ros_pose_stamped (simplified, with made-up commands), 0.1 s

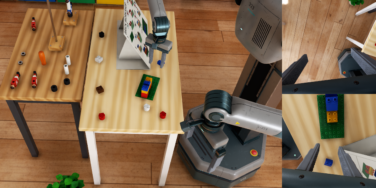R 421 -282 104, 0 0 -100, 58 -82 0, 55. L 634 369 404, 0 0 -100, 0 -100 0, 128. Base. Camera 1077 724 1365, -31 -53 -79, -89 44 5
right_pose: {position: {x: 0.4215, y: -0.2823, z: 0.1045}, orientation: {x: -0.953, y: -0.303, z: -0.001, w: 0.001}}
right_gripper: {position: 0.0545}
left_pose: {position: {x: 0.6343, y: 0.3693, z: 0.4036}, orientation: {x: 1.000, y: 0.000, z: -0.001, w: 0.001}}
left_gripper: {position: 0.1280}
base: {forward: 0.0000, left: 0.0000, turn_left: 0.000}

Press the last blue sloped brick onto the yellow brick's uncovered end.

right_pose: {position: {x: 0.3720, y: -0.3235, z: 0.0897}, orientation: {x: -0.967, y: -0.254, z: -0.001, w: 0.001}}
left_pose: {position: {x: 0.6344, y: 0.3695, z: 0.4034}, orientation: {x: 1.000, y: 0.000, z: -0.002, w: 0.000}}
